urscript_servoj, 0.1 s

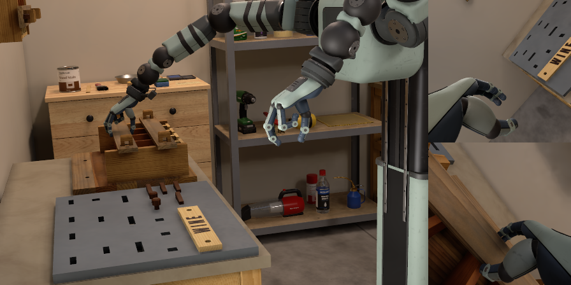R joints 99 58 32 55 12 -15 -60, 563 -566 126, 0 -2 -100, 99 -17 0, 51, tips 13 11 104, 20 75 105, 6 75 105, -9 36 47. L joints 152 22 -25 119 -19 1 -40, 472 347 270, 0 0 -100, -98 19 0, 35, tips 13 -16 104, 20 -63 105, 5 -63 105, -8 -34 55. Torso joints 830. Base. Camera 1040 1363 540, -37 -90 -23, -92 39 -5
servoj([1.7300, 1.0068, 0.5647, 0.9554, 0.2056, -0.2542, -1.0398]) # right
rq_move(93) # right
set_thumb([0.013, 0.011, 0.104]) # right
set_index([0.020, 0.075, 0.105]) # right
set_middle([0.006, 0.075, 0.105]) # right
set_ring([-0.009, 0.036, 0.047]) # right
servoj([2.6582, 0.3841, -0.4380, 2.0769, -0.3345, 0.0239, -0.7036]) # left
rq_move(146) # left
set_thumb([0.013, -0.016, 0.104]) # left
set_index([0.020, -0.063, 0.105]) # left
set_middle([0.005, -0.063, 0.105]) # left
set_ring([-0.008, -0.034, 0.055]) # left
set_torso([0.830])
set_base([0.000, 0.000, 0.0000])

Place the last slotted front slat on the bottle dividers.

servoj([1.7251, 1.0033, 0.5642, 0.9512, 0.2067, -0.2580, -1.0378]) # right
rq_move(141) # right
set_thumb([0.013, 0.019, 0.103]) # right
set_index([0.019, 0.072, 0.105]) # right
set_middle([0.006, 0.071, 0.105]) # right
servoj([2.6562, 0.3827, -0.4351, 2.0738, -0.3330, 0.0223, -0.7003]) # left
set_index([0.020, -0.062, 0.105]) # left
